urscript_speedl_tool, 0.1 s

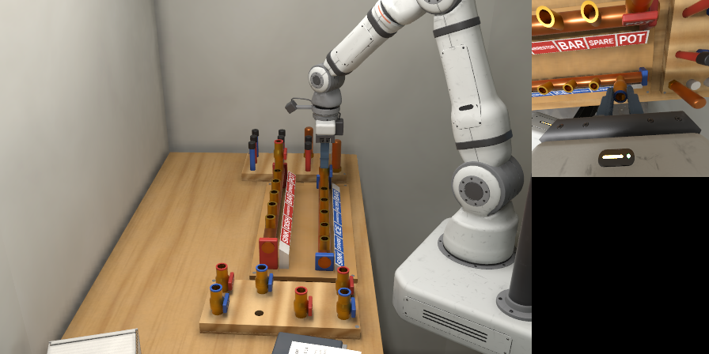R 137 627 1390, 0 100 1, 8 0 100, 23. Base. Camera 749, -1 43 90, 100 2 0

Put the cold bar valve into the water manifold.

speedl(in_tool([0.000, 0.000, 0.005, 0.00, 0.00, 0.00]), a=5)
rq_move(179)
set_base([0.000, 0.000, 0.00])
